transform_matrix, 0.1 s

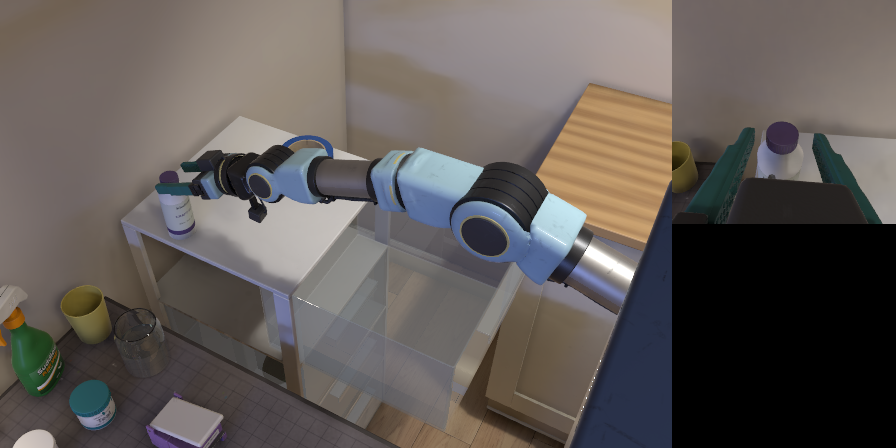R 1117 -143 1017, 91 -1 -41, -1 -100 -1, 56. Camera 387 495 1796, 38 -60 -70, -86 -51 -3
matrix: 0.409 -0.013 0.913 1.117 -0.015 -1.000 -0.007 -0.143 0.913 -0.011 -0.409 1.017; gripper: 0.056

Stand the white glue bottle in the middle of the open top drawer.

matrix: 0.409 -0.013 0.912 1.131 -0.016 -1.000 -0.007 -0.143 0.912 -0.011 -0.409 1.011
